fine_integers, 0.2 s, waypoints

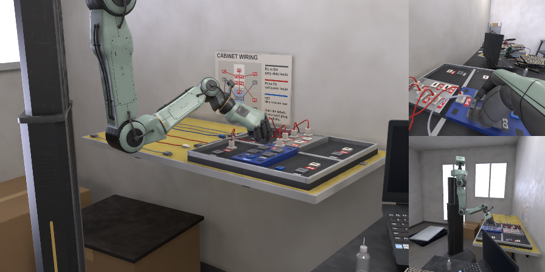R 572 178 92, 45 36 -82, 63 -78 1, 9, tips 19 36 149, 21 75 150, 9 54 76, -13 52 68. Base. Camera 111 -1481 531, 15 96 -24, 99 -16 -2
57182,17848,9217,-26595,-9490,-8378,939,1892,3576,14864,2078,7470,15030,862,5381,7563,-1338,5207,6765,0,0,0

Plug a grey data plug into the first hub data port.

57181,17855,8908,-26581,-9509,-8358,0,2000,4570,14651,2180,6558,14842,860,5388,7563,-1337,5214,6767,-11,-1,0
